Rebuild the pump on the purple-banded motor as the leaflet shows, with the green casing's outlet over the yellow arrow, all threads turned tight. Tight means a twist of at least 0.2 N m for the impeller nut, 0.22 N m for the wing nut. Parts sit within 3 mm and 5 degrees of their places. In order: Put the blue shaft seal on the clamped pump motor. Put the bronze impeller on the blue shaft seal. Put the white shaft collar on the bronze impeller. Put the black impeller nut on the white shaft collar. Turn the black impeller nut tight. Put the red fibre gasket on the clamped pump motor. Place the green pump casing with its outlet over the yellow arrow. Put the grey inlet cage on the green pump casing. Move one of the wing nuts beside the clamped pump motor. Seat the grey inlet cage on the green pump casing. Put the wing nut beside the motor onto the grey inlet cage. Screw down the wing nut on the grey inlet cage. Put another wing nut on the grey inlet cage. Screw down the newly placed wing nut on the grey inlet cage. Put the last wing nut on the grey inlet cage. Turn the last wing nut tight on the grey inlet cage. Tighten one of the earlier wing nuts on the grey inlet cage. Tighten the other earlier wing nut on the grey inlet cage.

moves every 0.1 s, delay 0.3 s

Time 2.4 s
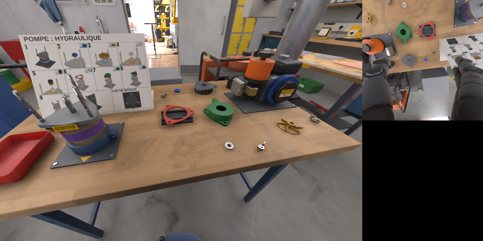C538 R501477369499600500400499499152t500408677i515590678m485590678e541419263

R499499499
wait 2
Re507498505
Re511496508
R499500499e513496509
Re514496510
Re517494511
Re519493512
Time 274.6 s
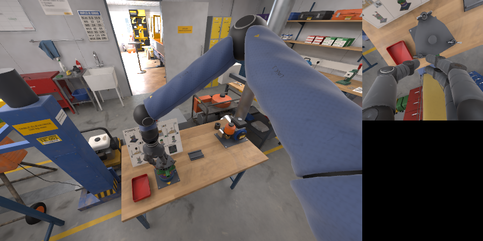C538 R463658343500600501600500498012t500482676i515516678m485517678e548510363

R499499498
hold
hold
hold
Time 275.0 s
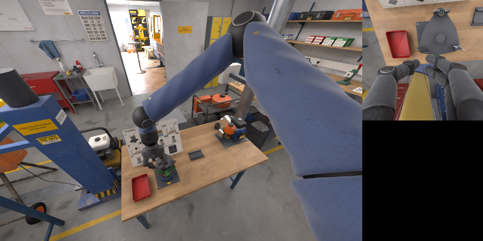C538 R462658340500600501597500524012t500482676i515516678m485517678e547508362

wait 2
R497503505
R496507510
R496509509
R497510506
R498510502
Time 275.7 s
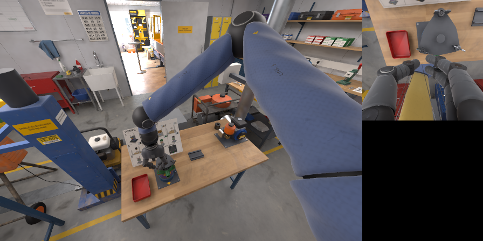C538 R462659341500600501597500524012t500482676i515516678m485517678e546509362

R498510499e496508502
R499510498e495505501
R499509499e497507502
R499505499e500507502
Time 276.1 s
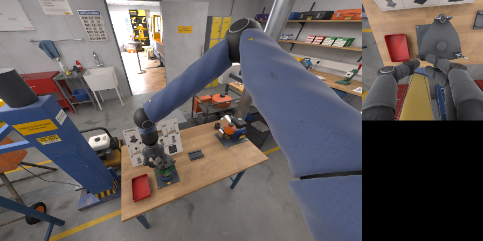C538 R461663344500600500597500524012t500482676i515516678m485517678e546513363

hold
hold
hold
R498499499500514500500
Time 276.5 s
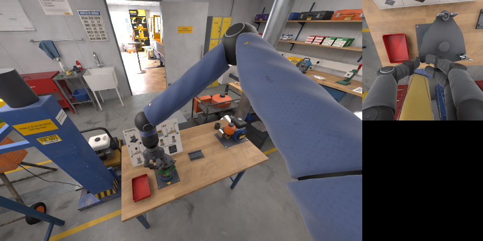C538 R461667344500600500597500524012t500482676i515516678m485517678e544515364

R497499499500529499500
R497499499500534499500
R497499499500534500500
R496499500501535500500e506512504
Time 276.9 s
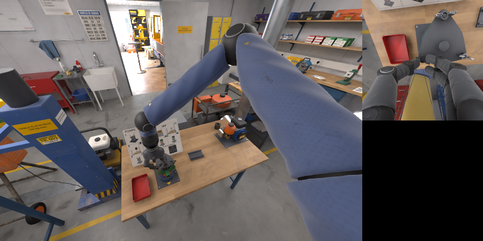C538 R461667344500600500599500516012t500482676i515516678m485517678e545516364

R497499500501535500500e504511503
R497499500500535500500
R497499500500532500500t500501500
R498499500500520500500
